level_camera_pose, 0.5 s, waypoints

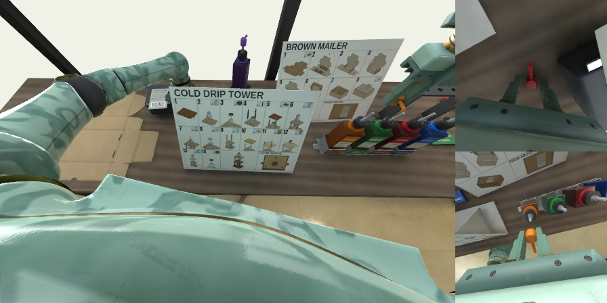R 426 288 285, 0 100 -1, 100 0 -7, 21. L -175 547 490, 0 100 0, -77 0 63, 40. Base. Camera 567, 0 90 43, 100 0 0
R606572321500600499600500493021 L456637373500600500423500563040 B500500500

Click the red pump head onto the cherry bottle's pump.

R606572321500600499600500493011 L456639373500600500423500563040
